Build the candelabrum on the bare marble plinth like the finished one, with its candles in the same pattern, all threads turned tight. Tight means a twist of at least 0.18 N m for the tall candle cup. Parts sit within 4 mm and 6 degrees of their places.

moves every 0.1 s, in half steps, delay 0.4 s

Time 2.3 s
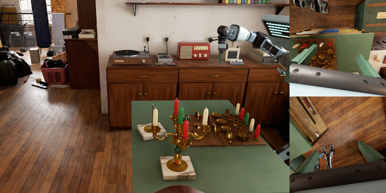C522 R642615728500600499522501597110e716577743 L663589522499600500478500402110e727555483

hold
R509500499
R524500496
R546500494
R570500490
R588498488
R598500485
R602500483
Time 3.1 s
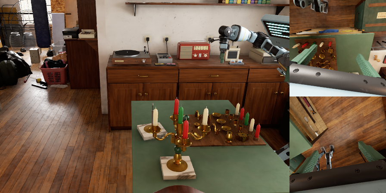C522 R646615727500600499522501597110e718578744 L663589522499600500478500402110e727555483

R603500485e566548524
R603500485
R601502486
R589500487
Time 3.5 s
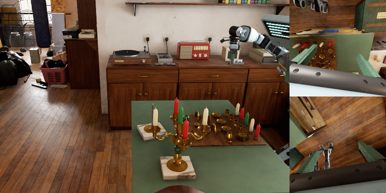C522 R665615724499600500522501597110e731582750 L663589522499600500478500402110e727555483

R573500488
R549500491
R528498496
hold
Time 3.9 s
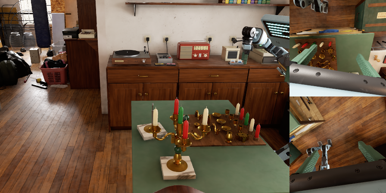C522 R687615721499600500523501597110e746592754 L663589523499600500478500402110e727555483

R502500499
hold
hold
hold
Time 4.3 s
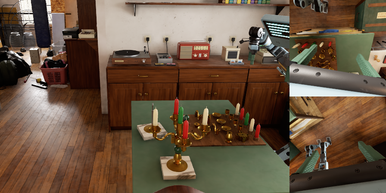C522 R696615719499600499522501597110e754596755 L663589522499600500478500402110e727555483

B500499500
B501497501
R501500502 B502495503
B504492504
B505489505
B506487507
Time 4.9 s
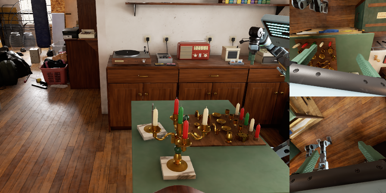C522 R696615719500600499522501597110e754596755 L663589523499600500478500402110e727555483

B507484508
B508481509
B509479510
B510477512
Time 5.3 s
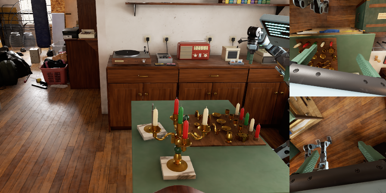C522 R694615723500600499521501598110e752596759 L663589526499600500480500402110e727555487

B511475513
B511473514
B512471514
B513470515
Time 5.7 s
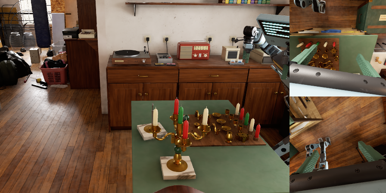C522 R689615730500600499518501598110e746596767 L664589532499600500482500402110e729555494

B514468516
B515466517
B516465517
B516464518
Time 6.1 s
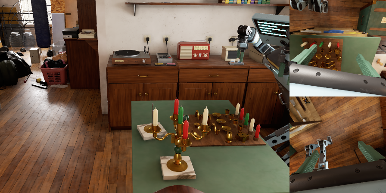C522 R681615740500600499514501599110e737596779 L665589541499600500487500401110e731555506

B516463519
B517462519
B517461519
B517461520
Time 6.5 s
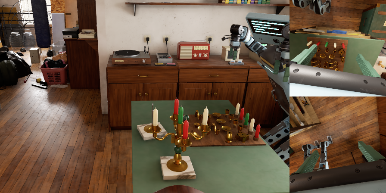C522 R671615752500600499509501600110e725596794 L665589553499600500492500400110e733555521

B517460520
B518461520
B518461519
B517461520
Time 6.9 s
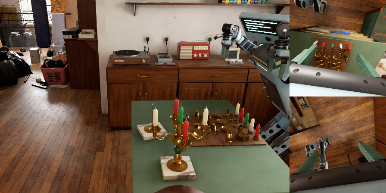C522 R659615765500600499503501600110e711596809 L665589566499600500498500400110e734555537

B517461520
B517462519
B516462518
B516463518
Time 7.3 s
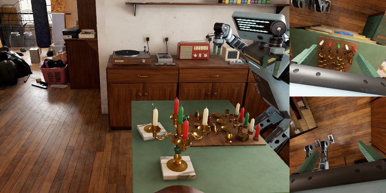C522 R645615777500600499497501600110e694596825 L663589579499600500504500400110e735555555

B516465518
B515466517
B514468516
B513470515
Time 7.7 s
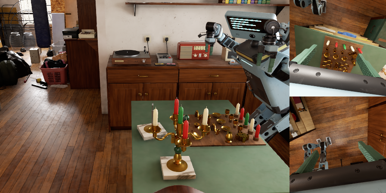C522 R632615789500600499491501600110e678596839 L661589591499600500509500400110e734555572

B512471514
B512473514
B511475513
B510477511
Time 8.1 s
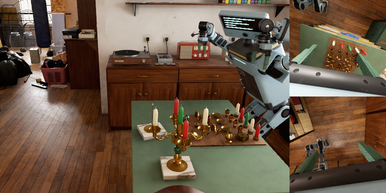C522 R620615798500600499486501599110e663596851 L659589603499600500515500401110e733555587

B509479510
B508482509
B507485508
B505487507
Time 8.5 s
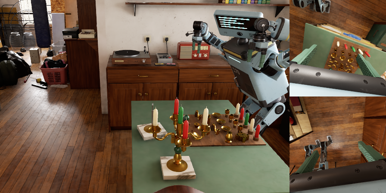C522 R609615805500600499482501598110e650596860 L657589611499600500519500402110e731555599

B504489505
B503492504
B503495503
B501497501
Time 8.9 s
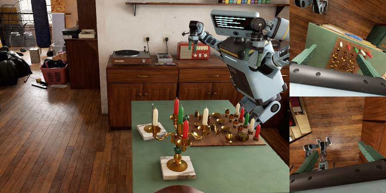C522 R603615809500600499480501598110e641596865 L655589617499600500521500402110e729555607

B502498501
B506497503
B513494506
B520490510
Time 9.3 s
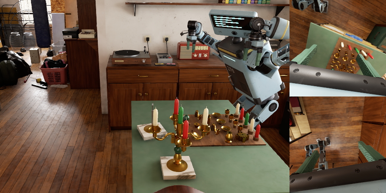C522 R600615811500600499478501598110e637596868 L654589619499600500522500402110e729555610

B527487513
B533485516
B538482518
B544479521
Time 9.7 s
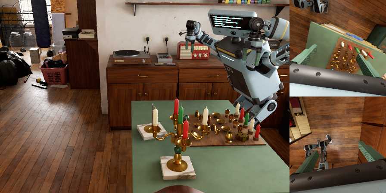C522 R596615810500600499477501597110e633596868 L653589619499600500523500403110e727555612

B548478523
B552476525
B556474527
B560473529
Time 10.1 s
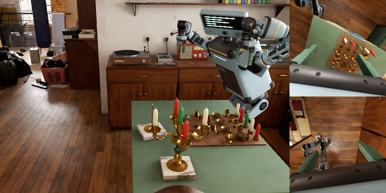C522 R575615808500600499472501596110e612596868 L642589620499600500528500404110e718555616

B563472530
B564471530
B565470531
B565470531
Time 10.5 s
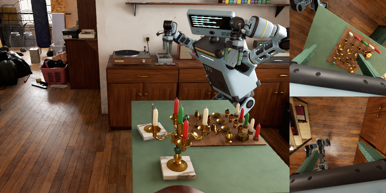C522 R544615803500600499465501594110e578596866 L626589621499600500536500407110e702555623

B564471531
B564471531
B562472530
B560473528
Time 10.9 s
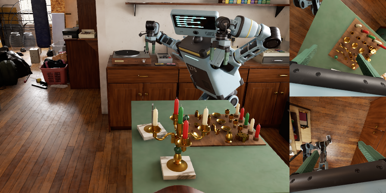C522 R508615794500600499456501590110e536596859 L606589620499600499544500410110e682555629

B557474527
B553475526
B549477524
B544480521
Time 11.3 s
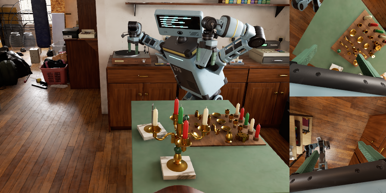C522 R473615782500600499448501585110e494596849 L586589618499600499552500415110e662555634

B539482518
B533484516
B527487513
B521490510
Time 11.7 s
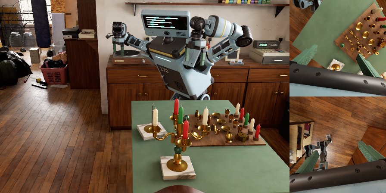C522 R448615771500600499442501582110e460596838 L572589615499600499558500419110e644555636

B515493507
B508496504
hold
hold
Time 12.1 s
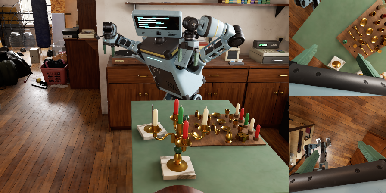C522 R429615761501600499438501579110e439596829 L561589612499600499562500422110e633555636

hold
hold
hold
L507510488502502499500
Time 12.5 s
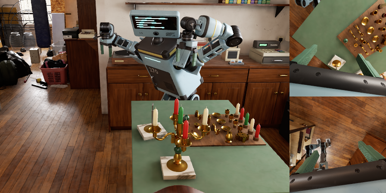C522 R426615759500600499437501578110e433596826 L560589611499600499563500422110e630555637

L517520475502504496500
L530536454506508494500
L539548439506510491500e506524480
L545556430507512488500e501508490
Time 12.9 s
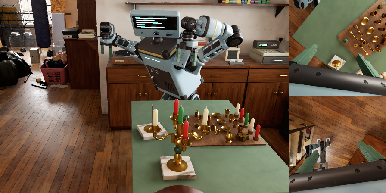C522 R426615759500600499437501578110e434596826 L560589611499600499563500422110e630555637

L550558426507512488460e492494496
L550560424507512488460e490504485
L551560421507512488460e489520469
L550562419506514487500
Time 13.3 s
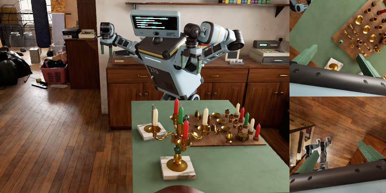C522 R426615759500600499437501578110e434596826 L567598600504600503558500419110e631560632

L550560419506514487500
L551560421506514487500
L551560421506512487460
L551562421503512486465
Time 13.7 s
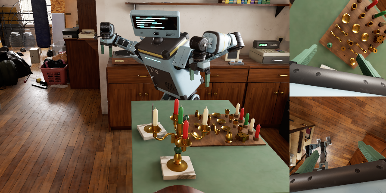C522 R426615759500600499437501578110e434596826 L576609585512599508551501414110e630562628

L550560419503514486500
L551560418503514486500e469534456
L550558419503514486500e464534457
L544552425503512486500e462532460
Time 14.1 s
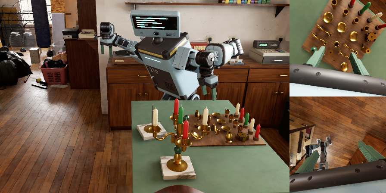C522 R426615759500600499437501578110e434596826 L589624566523596512542501409062e627570619

L541548432502512489500e466538463
L540546438501510490500
L537546440501510490500
L531542446501510490500e446512469
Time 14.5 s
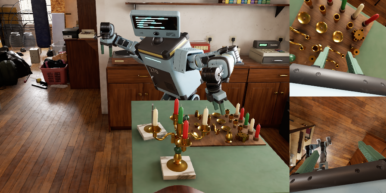C522 R426615759500600499437501578110e434596826 L599637549534593512533500406049e620578610

L519536463e460508479
L506528484
L501516494
hold
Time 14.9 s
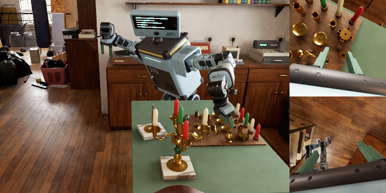C522 R426615759500600499437501578110e434596826 L608647536542590512526501403049e612584602

hold
L497502499
L496512498
L495524496500502500500
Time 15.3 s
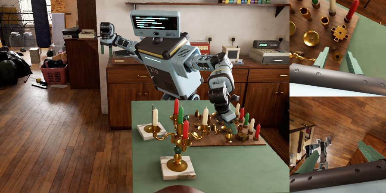C522 R426615759500600499437501578110e434596826 L610652533543589511524500403049e607586599

L497534495
L498540497
L500542500
L500540500
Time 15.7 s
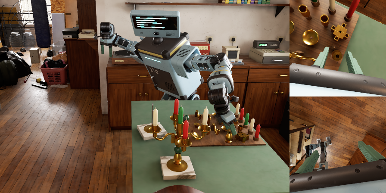C522 R426615759500600499437501578110e434596826 L609654532543589510524500403049e606587599

L500528500
L500516500
hold
hold
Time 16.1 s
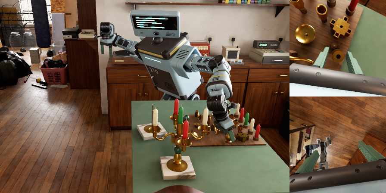C522 R426615759500600499437501578110e434596826 L609663532544589510523500403049e604590597

L500500500500500500460
L500500500500500500460
L500500500500500500460
L500500500499500498465
